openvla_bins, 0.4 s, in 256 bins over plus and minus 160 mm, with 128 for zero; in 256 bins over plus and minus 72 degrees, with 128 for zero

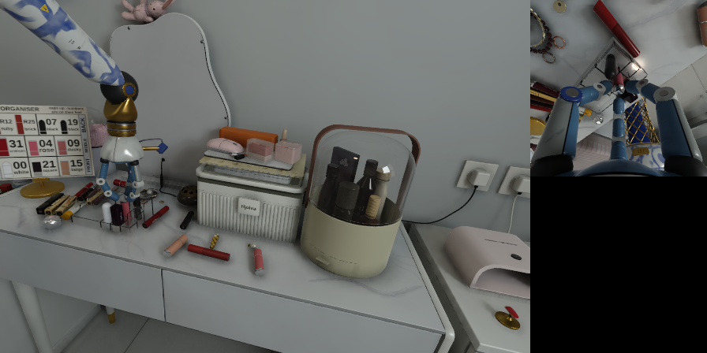R -347 44 678, -11 95 31, 5 31 -95, 23, tips 0 -19 147, 17 10 146, -17 10 147. Base. Camera 419, 9 -92 -39

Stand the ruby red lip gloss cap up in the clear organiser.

147 109 133 135 90 114 42 128 128 128 128 128 128 128 128 128 128 128 128
